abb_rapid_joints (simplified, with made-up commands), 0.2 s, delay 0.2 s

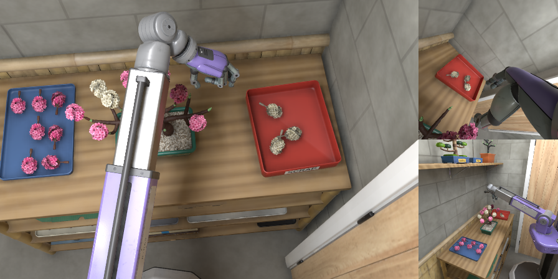R joints 32 106 183 -43 -103 62, 528 -442 1095, -21 2 -98, -31 -95 5, 71, tips 15 5 122, 24 90 122, 7 90 123, -9 31 78, -18 32 70. Torso joints 601. Base. Camera 9 -212 2053, 36 -15 -92, -39 -92 0
MoveAbsJ [31.7,106.5,182.7,-42.8,-102.8,61.5], v10, fine, tool0;
g_MoveTo 70.6;
Set_thumb [14.9,4.6,122.1];
Set_index [24.2,90.3,122.5];
Set_middle [6.8,90.1,122.5];
Set_ring [-8.6,31.4,78.2];
Set_little [-18.2,32.2,69.9];
Set_torso [601.3];
Set_base [0.0,0.0,0.0];

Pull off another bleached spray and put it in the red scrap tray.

MoveAbsJ [19.7,109.0,197.7,-48.9,-108.8,45.7], v400, fine, tool0;
g_MoveTo 70.2;
Set_thumb [15.0,4.6,122.1];
Set_index [24.1,90.6,122.4];
Set_ring [-8.5,31.3,77.8];
Set_little [-18.0,32.4,70.4];
Set_base [-0.1,-0.1,0.0];
